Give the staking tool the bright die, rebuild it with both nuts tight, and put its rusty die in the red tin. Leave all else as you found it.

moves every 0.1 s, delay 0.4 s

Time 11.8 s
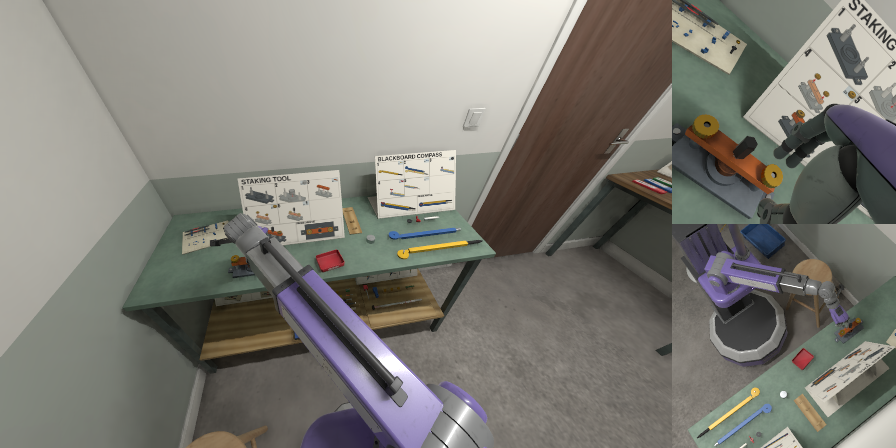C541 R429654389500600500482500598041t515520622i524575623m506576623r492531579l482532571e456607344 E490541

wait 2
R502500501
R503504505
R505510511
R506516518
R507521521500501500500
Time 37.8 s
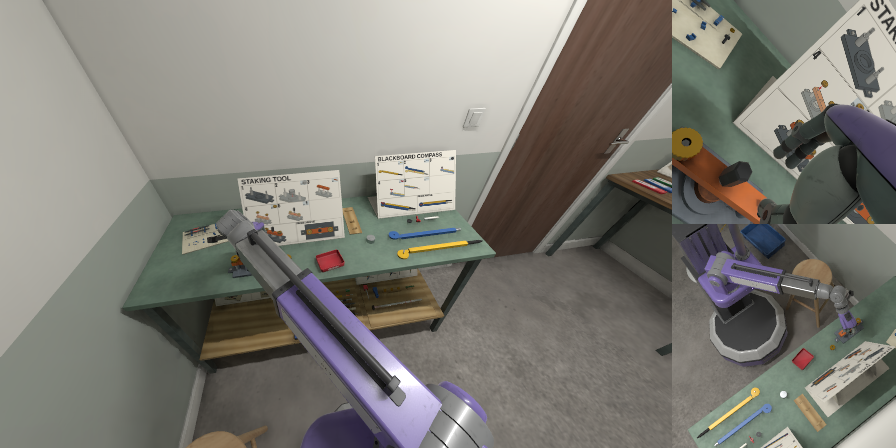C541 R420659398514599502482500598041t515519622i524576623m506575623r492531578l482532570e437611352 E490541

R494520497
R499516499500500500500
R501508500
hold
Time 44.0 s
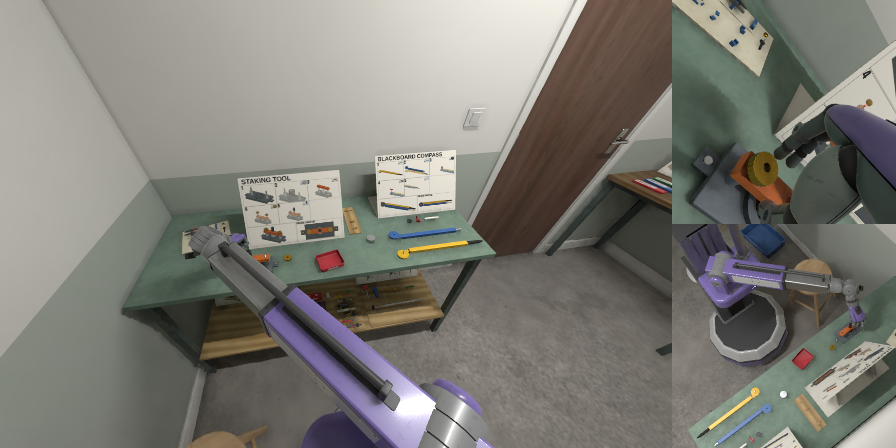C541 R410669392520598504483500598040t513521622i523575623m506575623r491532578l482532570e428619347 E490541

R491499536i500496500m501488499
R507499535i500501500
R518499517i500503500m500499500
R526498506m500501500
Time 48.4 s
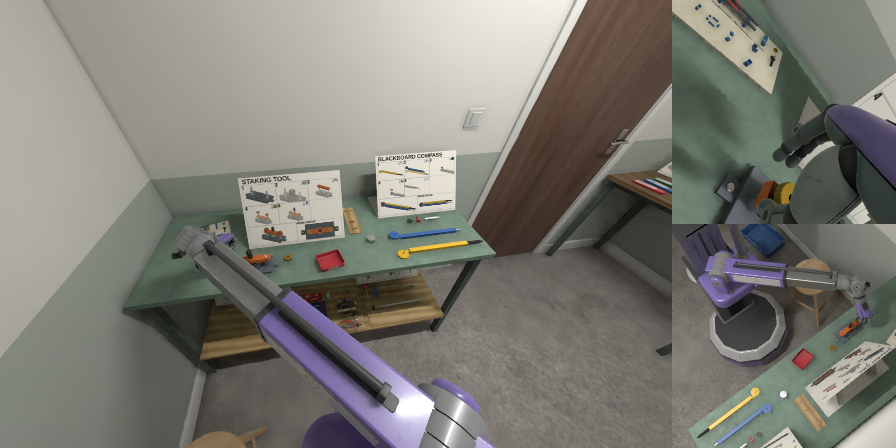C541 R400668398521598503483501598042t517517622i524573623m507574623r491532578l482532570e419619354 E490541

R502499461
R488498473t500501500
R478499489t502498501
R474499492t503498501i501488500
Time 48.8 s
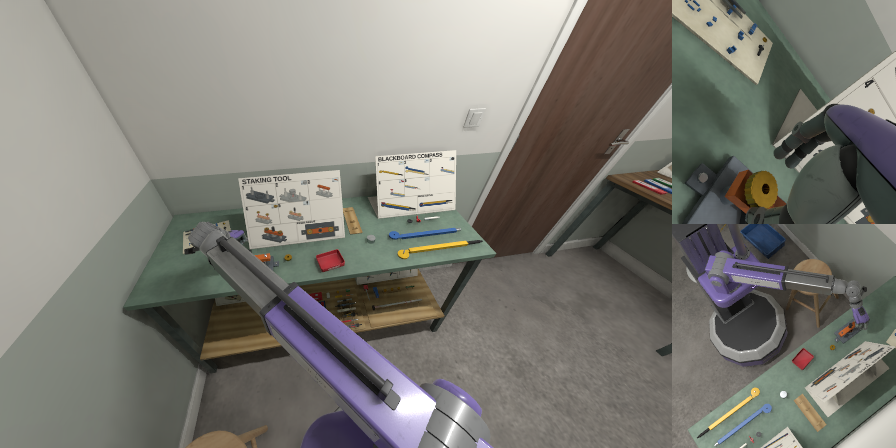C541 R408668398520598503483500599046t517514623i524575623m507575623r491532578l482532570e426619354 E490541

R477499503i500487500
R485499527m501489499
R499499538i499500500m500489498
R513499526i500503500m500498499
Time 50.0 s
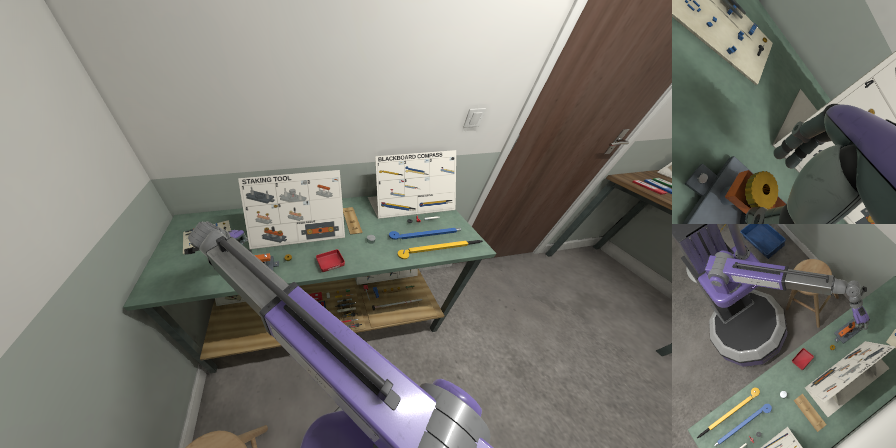C541 R409668397520598503483500599043t515517622i524575623m507575623r491532578l482532570e427619350 E490541

R484498498497499513500i500487500
R503497513497499515500i499491500m501489498
R515496521498510513500i500499500m500487498
R513497515500529508500i500503500m500490498
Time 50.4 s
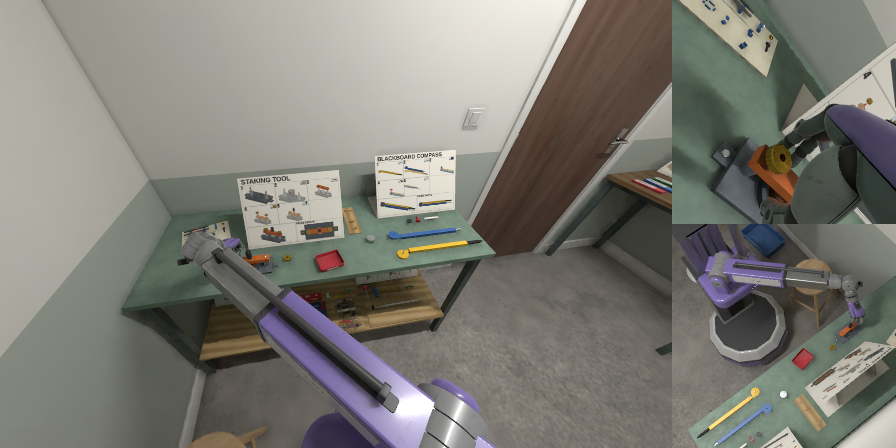C541 R405668388518598503483500599047t514521622i524583623m505582624r491532578l482532570e424619344 E490541

R504498504500544502500m500498500
R500499500500550500500m500502501
R500499500500551499500m500504501
R500499500500551499500
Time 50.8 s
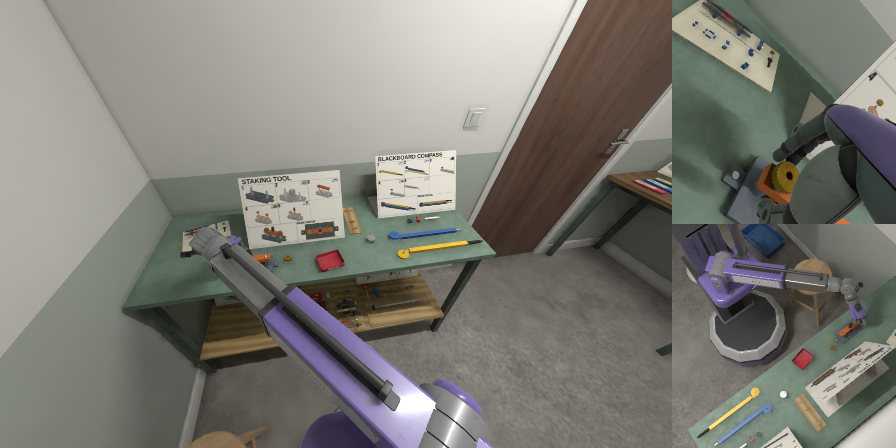C541 R404668392502600500486500599039t515520622i523572623m506575623r491532578l482532570e430618349 E490541

R500498500500541499500
R500498500500522499500
hold
hold
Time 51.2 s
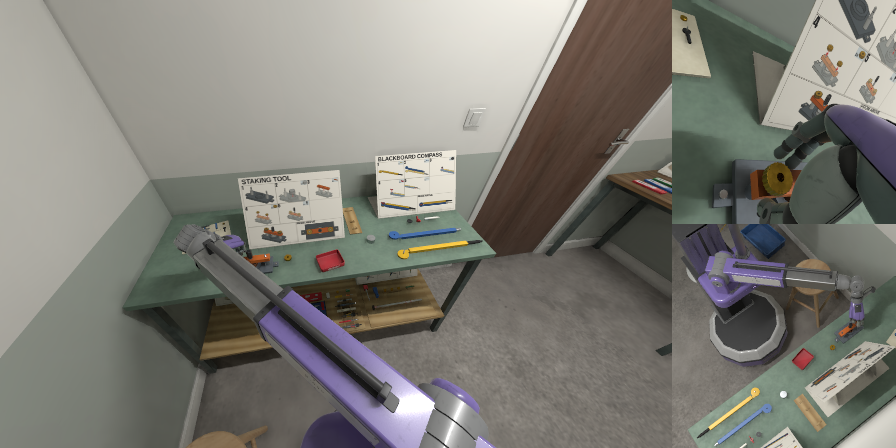C541 R405668393499600500556501583040t515520622i524576623m506575623r491532578l482532570e411618354 E490541

hold
Rt500504500i500498500m500496500
Rt500506500i500496500m500495500
Rm500495500
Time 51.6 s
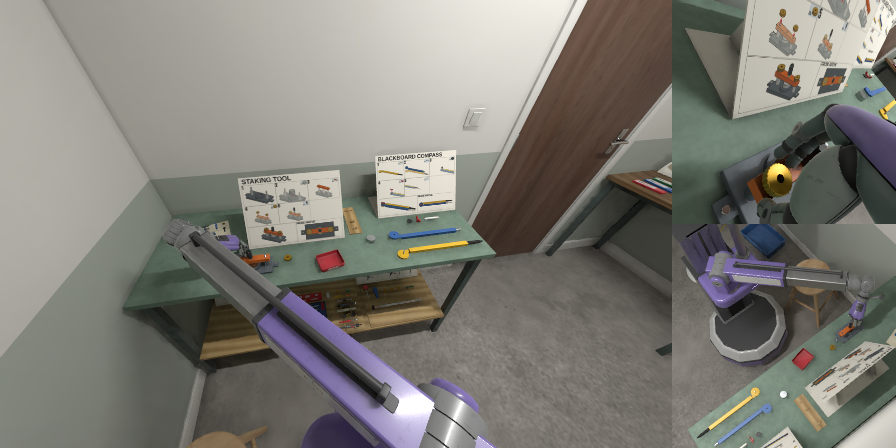C541 R405668393500600500577500564041t515520622i524576623m506576623r491532578l482532570e407618358 E490541

Rt500505500i500496500m500495500
Rt500505500i500497500m500495500
Ri500497500m500495500
Rt499500500i500497500m500497500
Ri500497500m500500499
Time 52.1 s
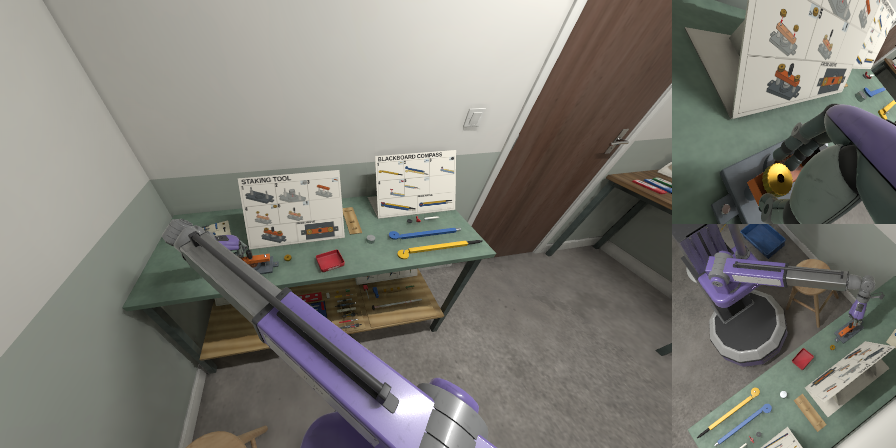C541 R405668393500600500577500564031t515525622i524572623m506571623r491532578l482532570e406618358 E490541

Ri500497500m500500499
Ri500496500
Rt500503499i500500501
Rt501508498i500499500m500497500r500499498l500500499
Rt501513497i499496499m500495499r500499496l501499496
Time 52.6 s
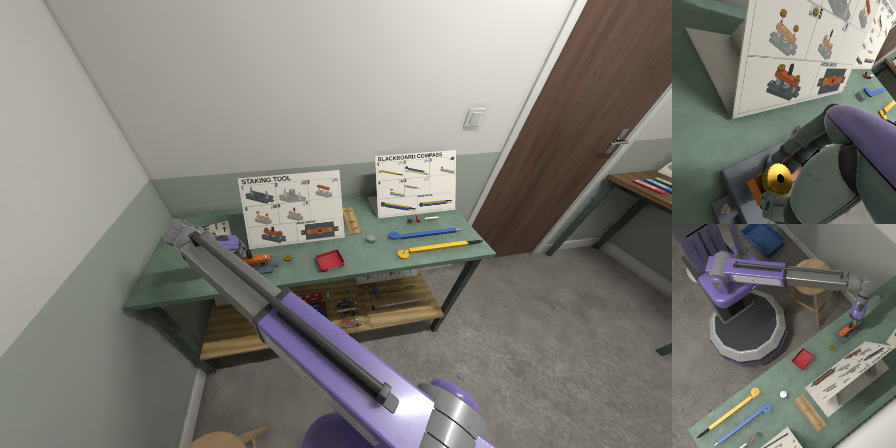C541 R405668393500600500576500564027t515526623i524567623m506568623r491532578l482532570e406618358 E490541

Rm500494498l502499496
R501499500500488500500t501512497i499494499m500493498r500499496l502500496
R502499500500466500500r500499496l502500496
R502498499500447501500r500499496l501499496
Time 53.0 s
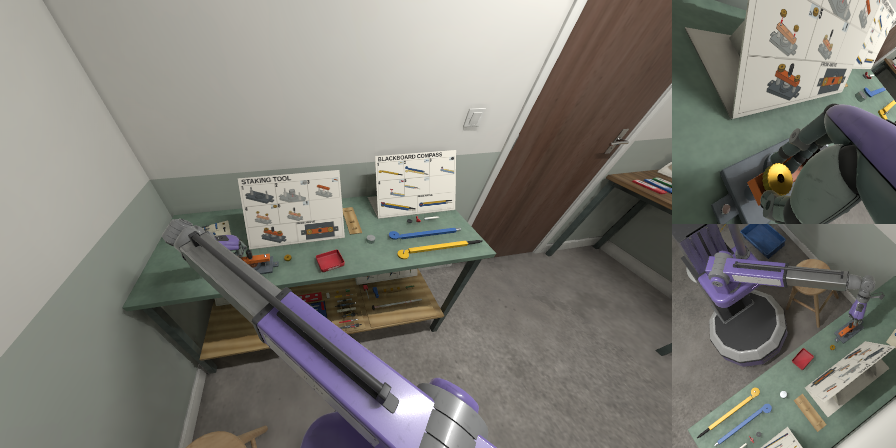C541 R405668393500600500576500564024t515528622i524567623m506568623r492531577l482532569e406618358 E490541

R502498499500440501500t500513496r500499496l501499496
R501498499501440501500t500514495i499493498m499493497r500499496l500499496
R501498500501440501500t500516495i499492498m499492497r500499496
R502498500501440501500r500499496l500500498
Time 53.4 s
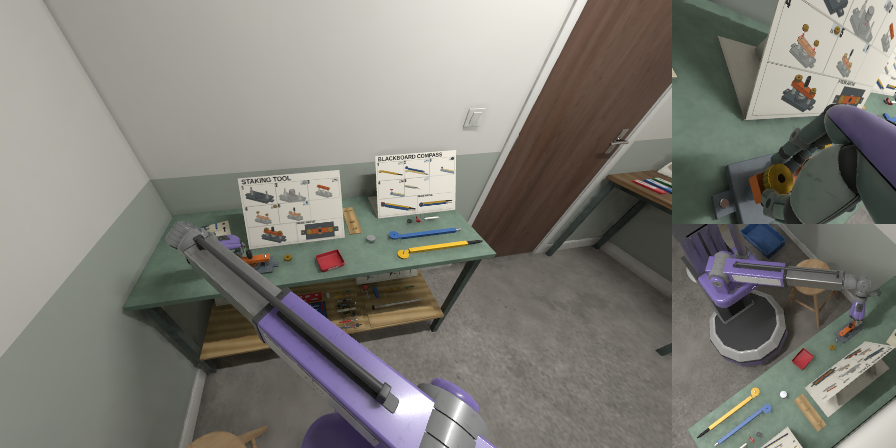C541 R405668393500600499555500584023t516528622i523566623m507567623r492530573l484531564e411618355 E490541

R502498500500440501500r500499496l500501498
R502498501500440502500t499516495r500500496
R502497501500439502500
R501497501500439502500
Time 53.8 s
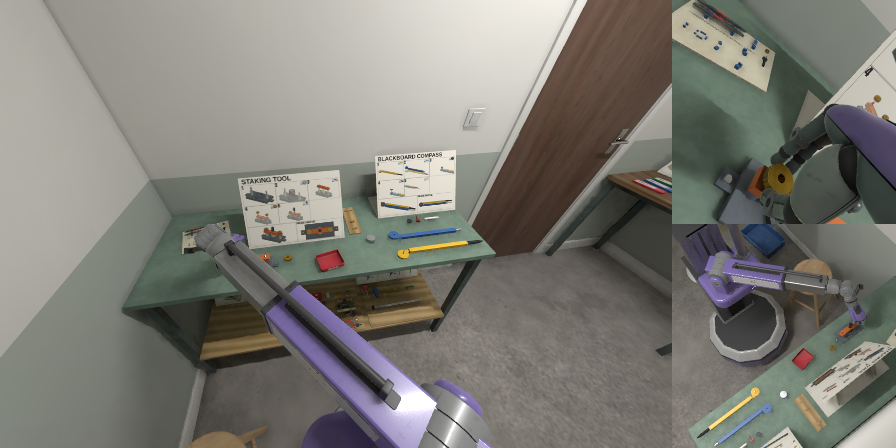C541 R405668393501600499465501594022t516529622i524566623m506566623r492529568l483530559e436618352 E490541

R501497501499439501500r500500497
R501496501499452501500
R500495501499474502500
R500495501499492501500
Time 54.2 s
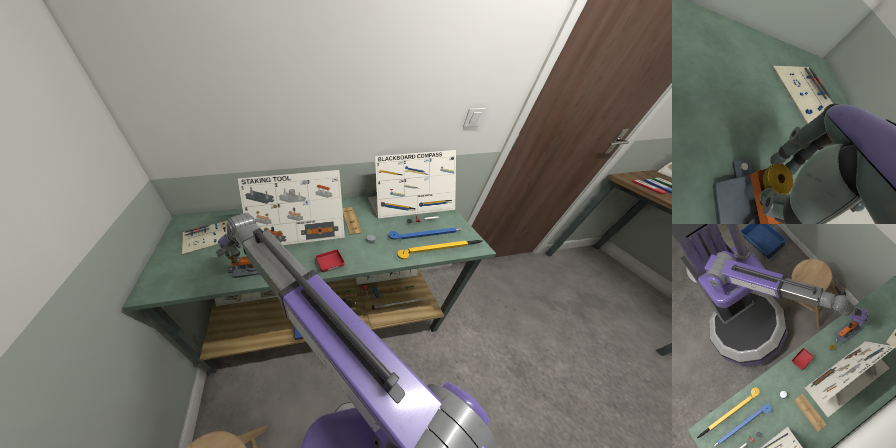C541 R405668393501600501412501547022t516529622i524566623m506566623r492528566l483531557e446618362 E490541

hold
hold
hold
R499492500500503501500
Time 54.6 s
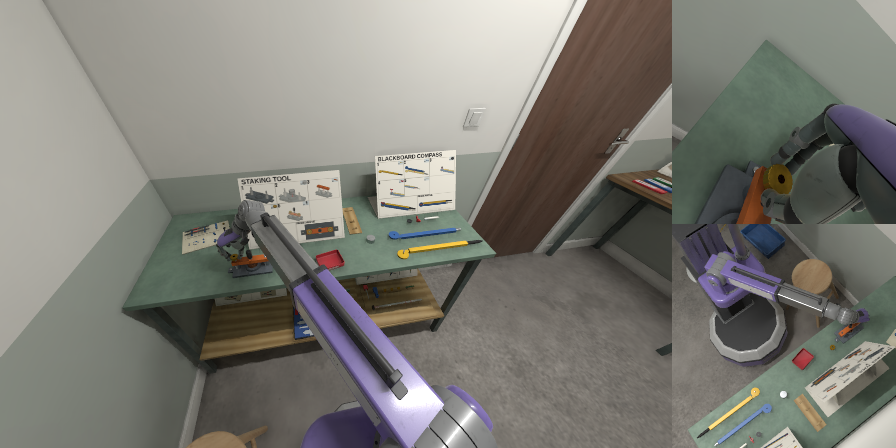C541 R405667393500600501400500495023t516528622i524565623m506566623r492528564l483531557e448617378 E490541

R498488498500507501500
R495488496500513500500
R493493494500519500500
R490498492500525500500
R488501490500529500500
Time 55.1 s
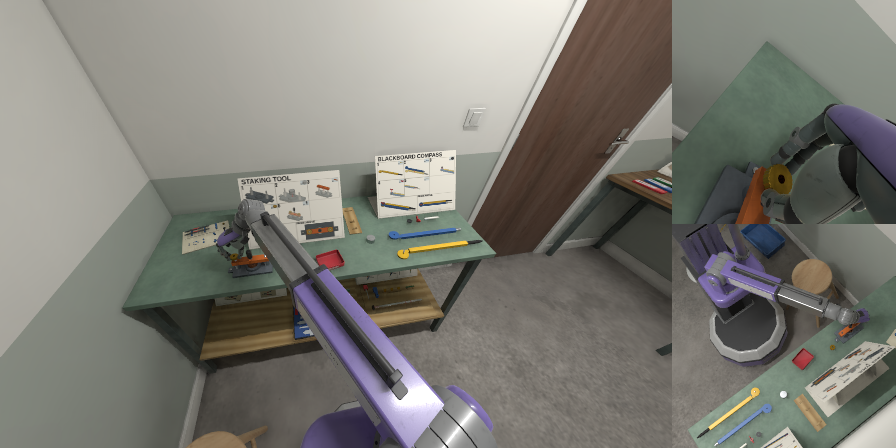C541 R405666393500600500400500496022t515529622i524565623m506566623r492528564l483531557e448617378 E490541

R487503489500532500500
R486503489501534500500
R487503489501534500500
R486503489501533500500
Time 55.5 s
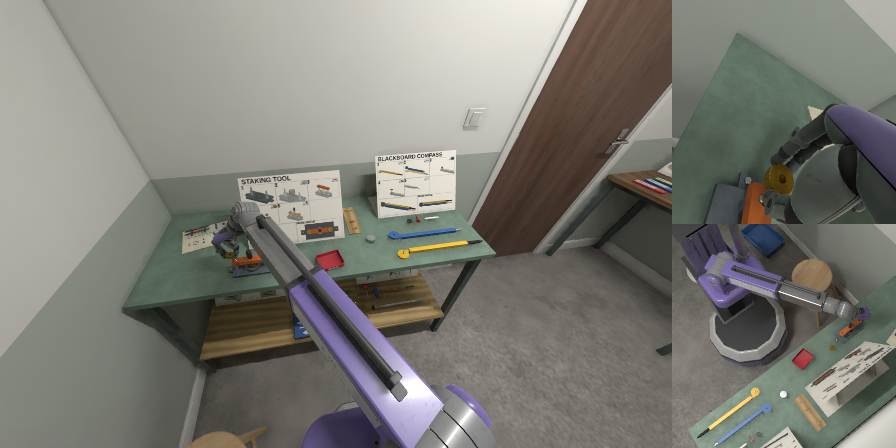C541 R402663391500600500402500520022t514529622i524565623m506567623r492528564l483531557e446614370 E490541

R486503490501533500500
R486503490501533500500
R488503491501531500500
R490504491500528500500
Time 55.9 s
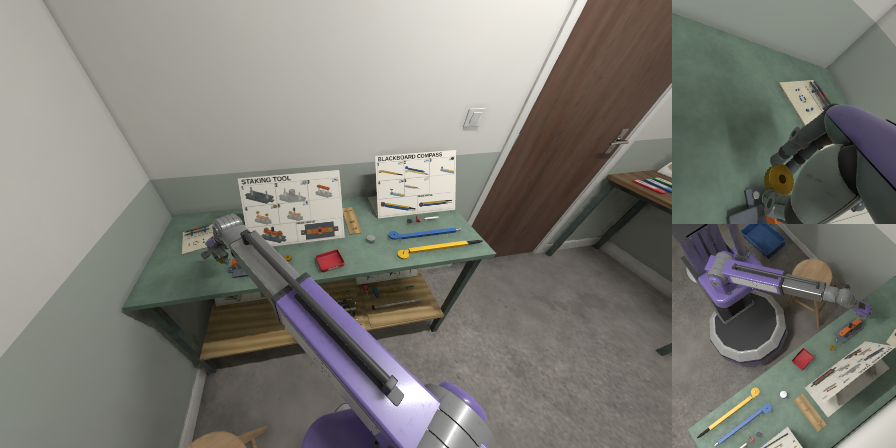C541 R395665387500600500424501565022t514529622i524565623m506567623r492528564l483531557e436616353 E490541

R491505493500523500500
R492508494500519500500
R495516496500513500500
R498523497500507499500
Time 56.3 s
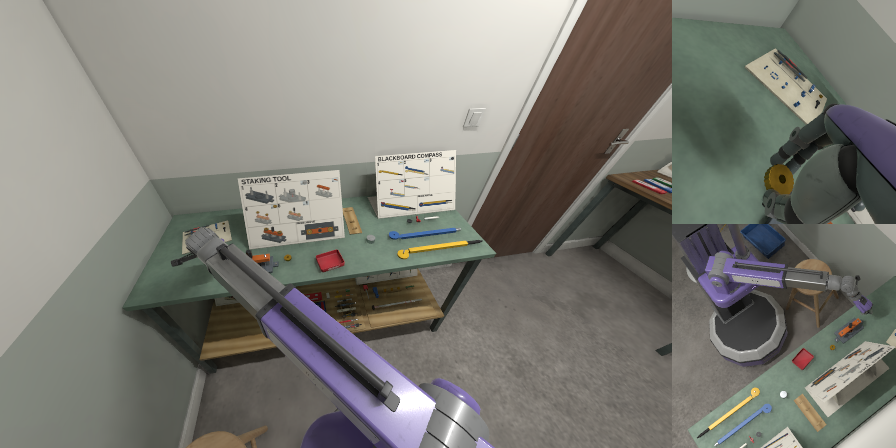C541 R390667384500600500454500589022t514529622i524565623m506567623r492528564l483531557e427617345 E490541

R500526499500503499500
R501525499
R501519499
R501513499
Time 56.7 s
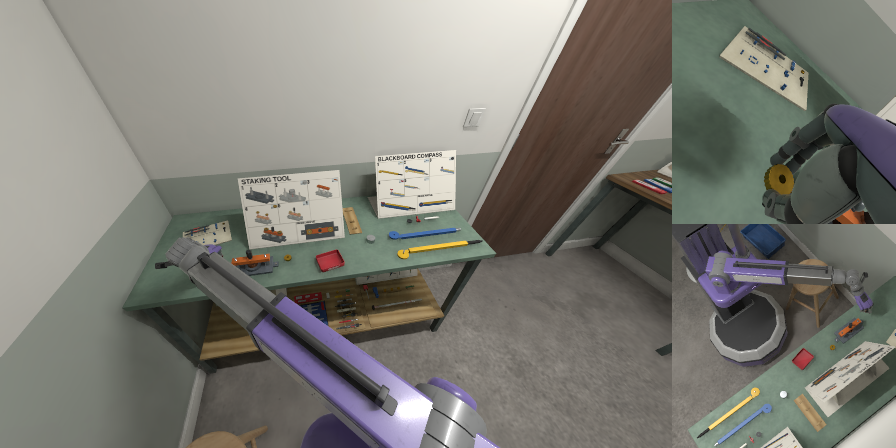C541 R387671382500600500480500598022t514529622i524565623m506567623r492528564l483531557e418621341 E490541

R501506500
hold
hold
hold
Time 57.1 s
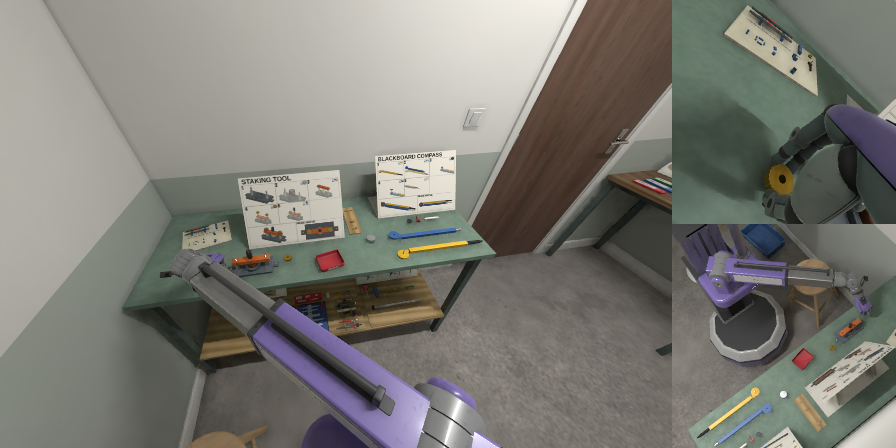C541 R387681381501600500483500598022t514529622i524565623m506567623r492528564l483531557e416629341 E490541

Rt501508498i499497500m500495499r500500499
Rt501500500i500501500m500499500r500500501l500500501
R501497500t500499500m500501500r499500500l500500499
R501495500r500500499l501500500
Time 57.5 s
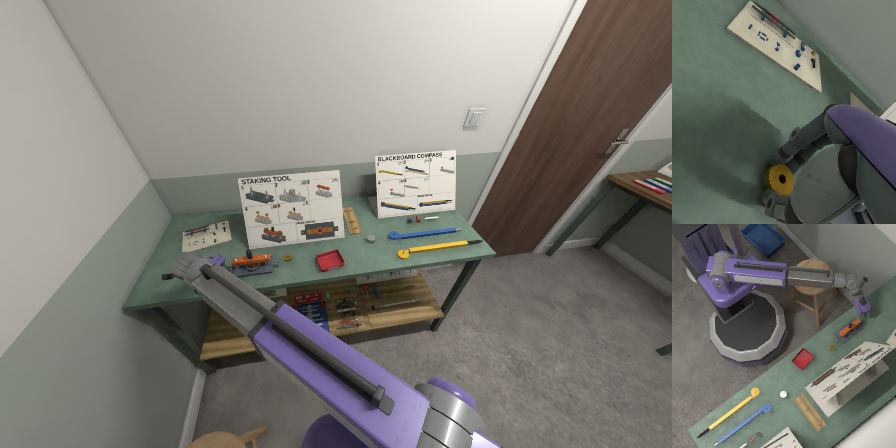C541 R387683381500600500483500598022t514529622i524565623m506567623r492528564l483531557e416631341 E490541

R501489499t499500500i500501500m500501500r500500499l501500500
R500481499t500499500m500501500
R500473499t500495500i500505500m500505500r500500501l500500501
R502469500t500492500i500508500m500508500r499501505l499500505
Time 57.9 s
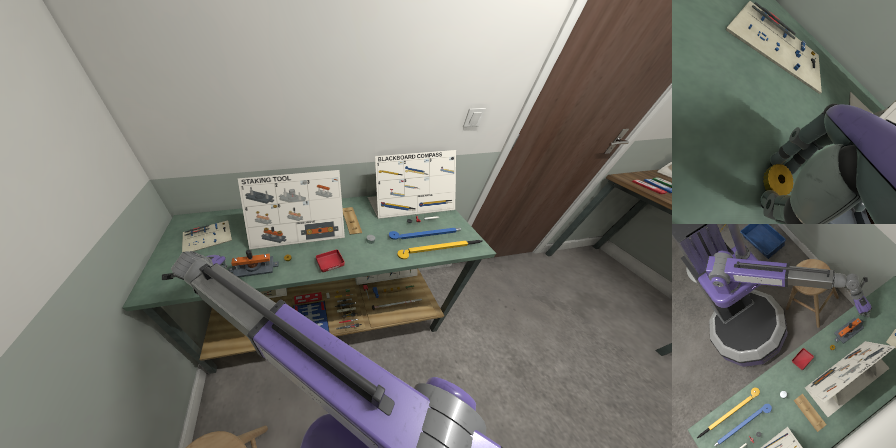C541 R387683381500600500483500598025t515527623i524567623m506568623r492528565l483531557e416631341 E490541

R506470502m500506500
R511474505t501497499l500501509
R523477510r500502508l500500505
R534480515l501500506
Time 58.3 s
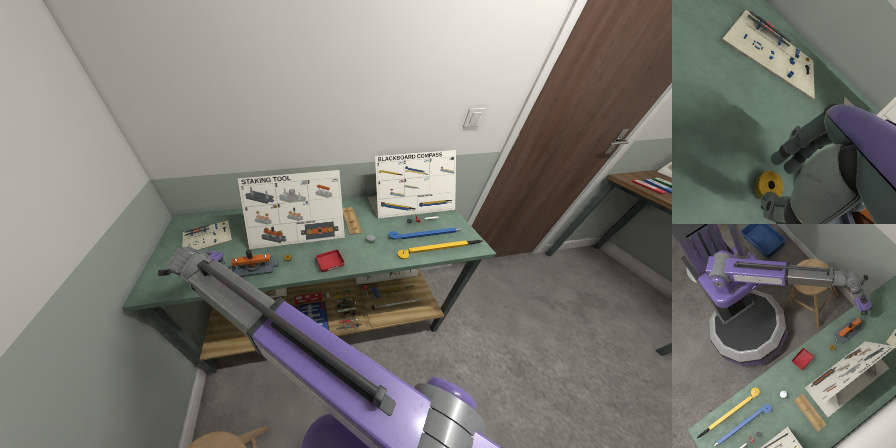C541 R387675381500600500483500598032t514524623i524570623m506572623r492528565l483531557e417623341 E490541

R543481519r500502506l500500505
R546483520l500501505
R544486519l500501502
R538489517l500501502
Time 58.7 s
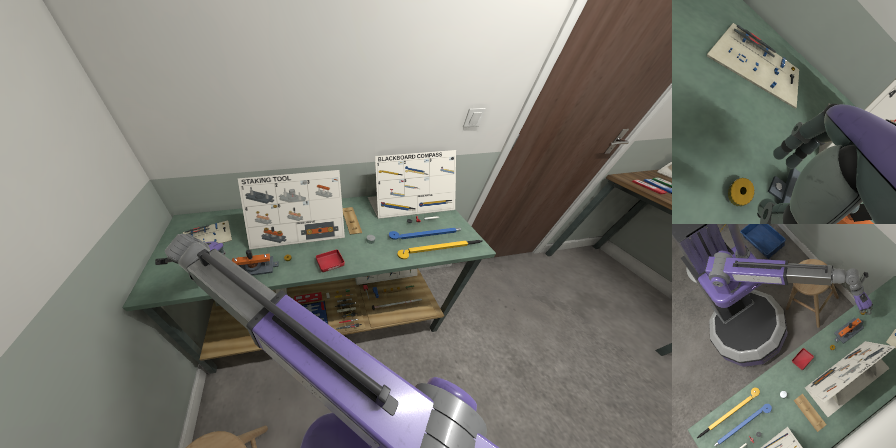C541 R393665384500600500483500598041t515520622i524575623m506576623r492530574l482531565e424615343 E490541

R531494514
R525500511
R516509506
R508518502
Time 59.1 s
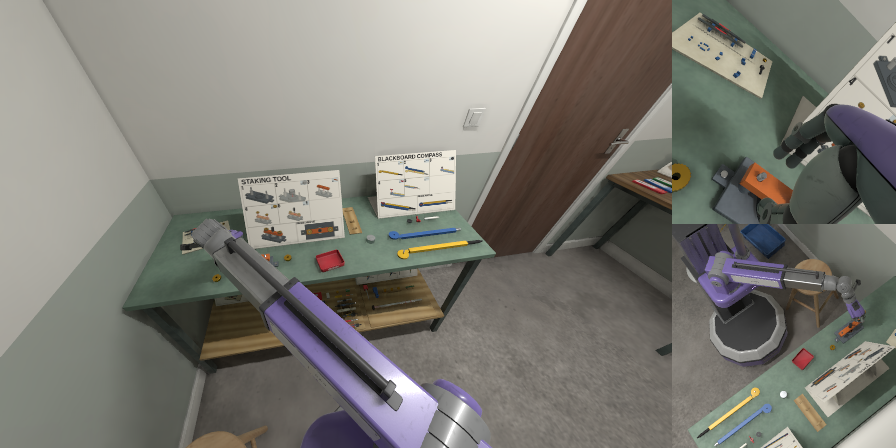C541 R410659392500600500482500598041t515520622i524575623m506576623r492532578l482532569e439610349 E490541

R502525500
R501527500
R501524500
R501517500
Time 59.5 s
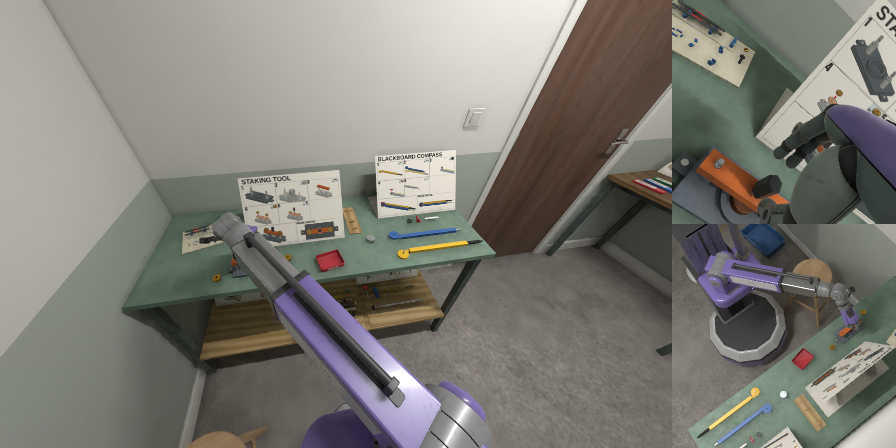C541 R418661396500600499482501598041t515520622i524575623m506576623r492532578l482532570e445613351 E490541

R501508499
hold
R501499499
R501499500
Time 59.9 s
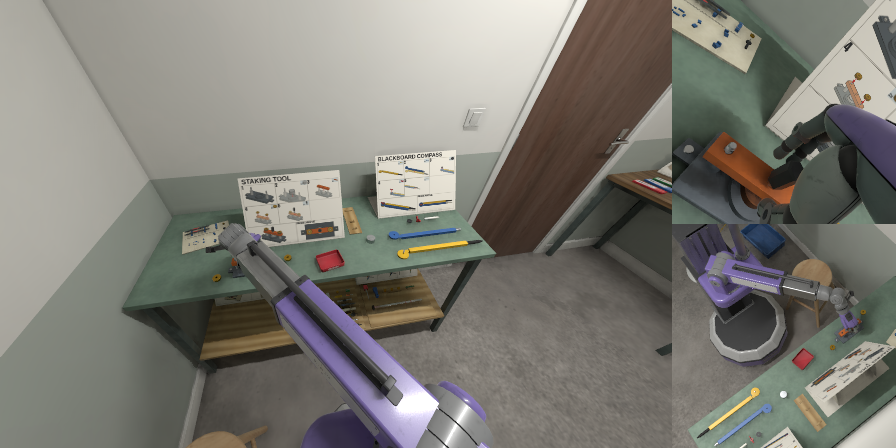C541 R418670396501600500482500598041t515520622i524575623m506576623r492532578l482532570e445620351 E490541

hold
Rt500503500i500497500m501495499
Rt500504500i500495500m501494499
Rt500504500m500494500
Rt500504500i500495500m500496500
Rt500503500i500495500m500496500
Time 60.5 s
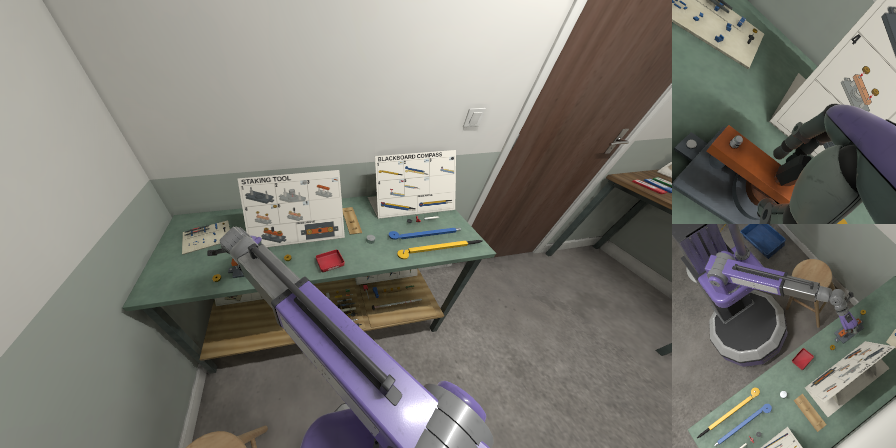C541 R418672396500600500483500598041t515520622i524575623m506576623r492532578l482532570e445622351 E490541

Rt500503500i500495500m500495500
Rt500504500i500495500m500495500
Ri500495499m500495500
Rt500499500i500499500m500499500
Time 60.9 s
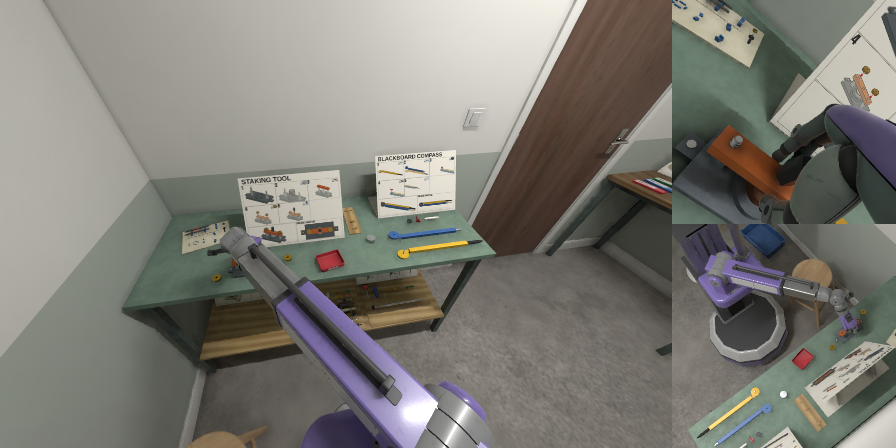C541 R418672396500600500483500598029t515525622i524569623m506569623r492532578l482532570e445622351 E490541

Rt500507498i499495499m500496498r500499498l500500499
Rt501515495i498492498m499492496r500499496l501499497
Rt502521493i498488497m499489496l502499496
R501495499m499490496r500499496l502499496
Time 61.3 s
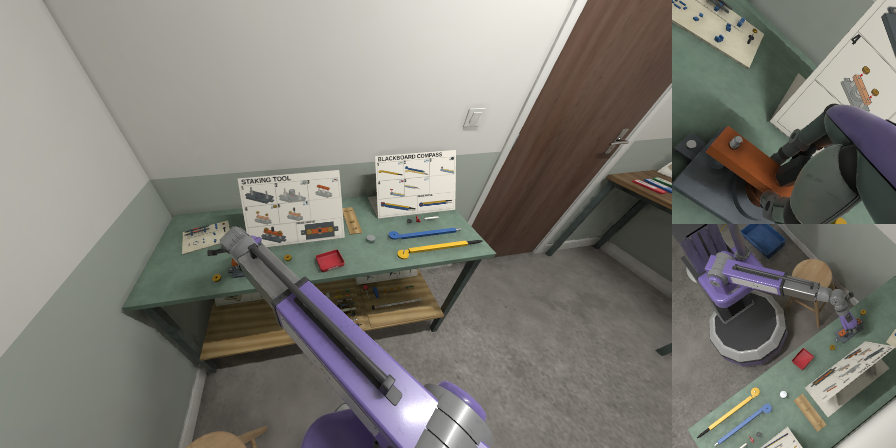C541 R418672396500600500483500598024t515527622i524565623m507565623r492532578l482532570e445622352 E490541

R501487499m500489496r500499496l502500496
R501480499r500499496l501499496
R500477500r500499496l501499496
R494480501r500499496l500499496
R483484504r500499496
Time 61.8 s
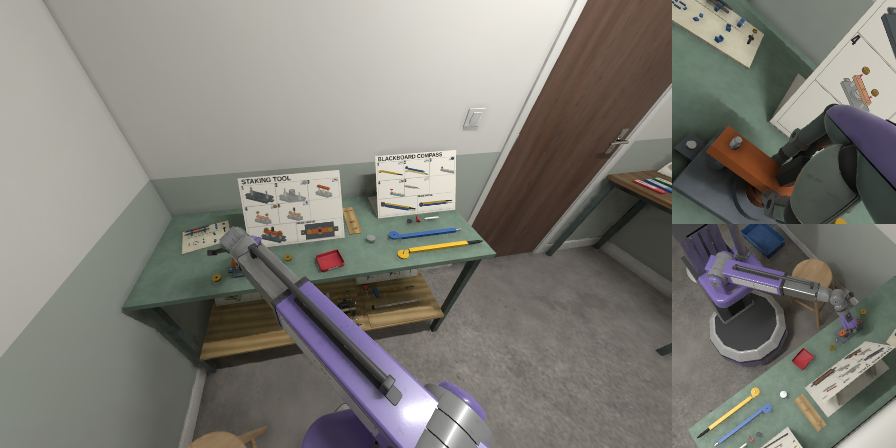C541 R419671396501600500483500598021t515529621i524564623m506565623r492530574l483531565e445621351 E490541

R471491507r500499496
R459497511r500499496l500501499
R452502513
R448504514r500500496l501501499
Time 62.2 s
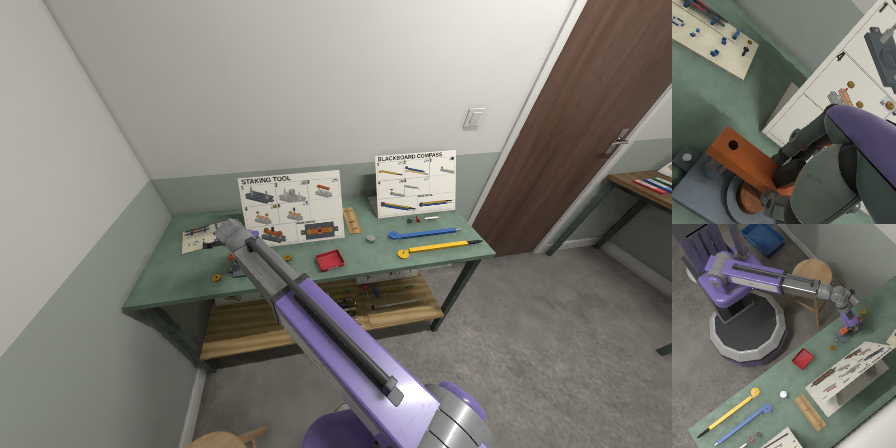C541 R417664396500600500483500598021t515528622i524564623m507564623r492529570l484530560e444616352 E490541

R450505513501500501500
R455505512
R462507509
R471509507
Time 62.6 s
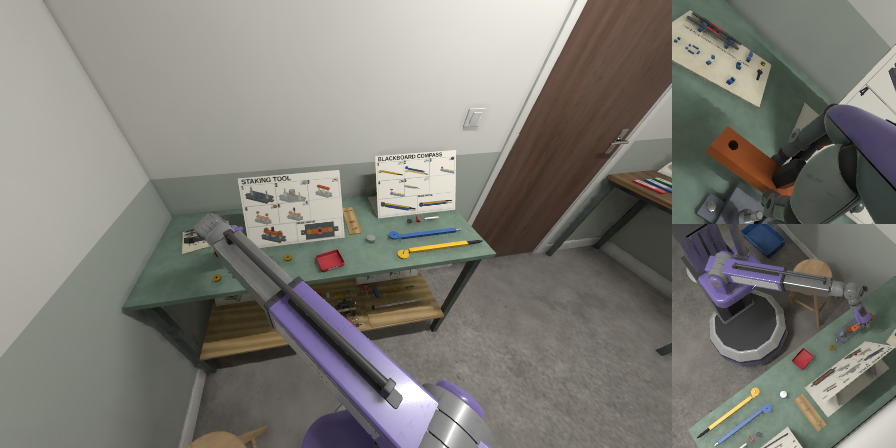C541 R397664401501600499483501598021t515528622i524564623m507564623r492528566l483531558e424615358 E490541

R482514504
R492520502
R498524500
R500525499
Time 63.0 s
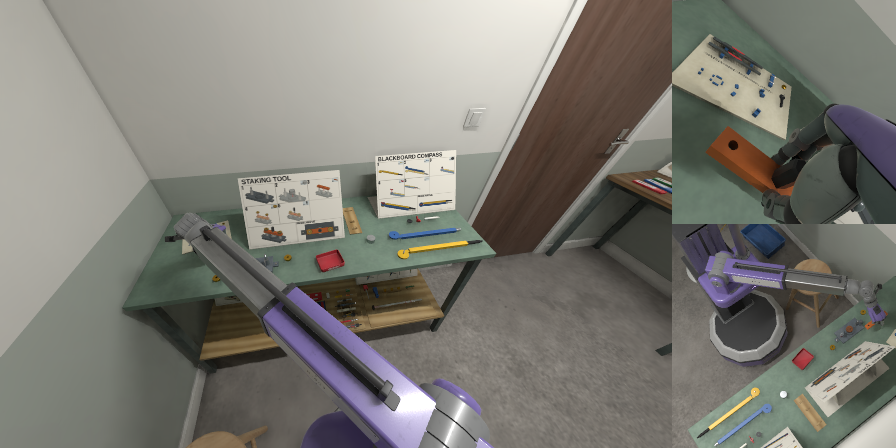C541 R382667405501600500483500598021t515528622i524564623m507564623r492528565l484531557e412617362 E490541

R501522499
R501515499
R501509499
R501503499
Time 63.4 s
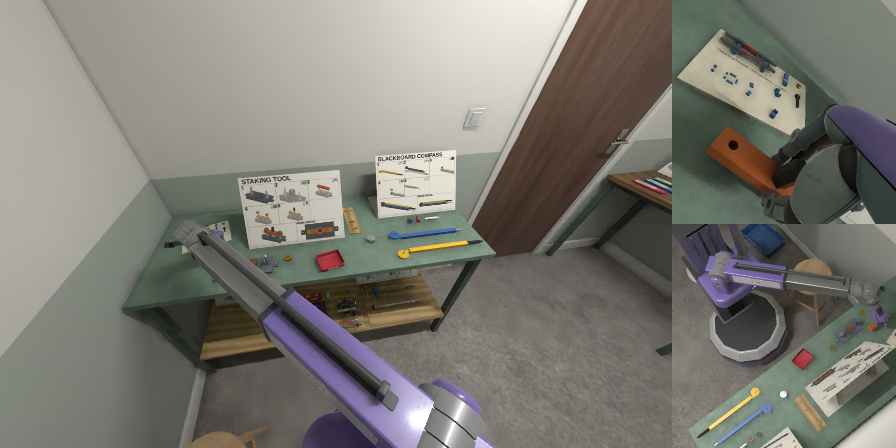C541 R379678406500600500483500598021t515528622i524564623m507564623r492528565l484531557e407627364 E490541

hold
hold
Rt502518494i499490498m499491497
Rt501508498i500496499m499496499r500500499
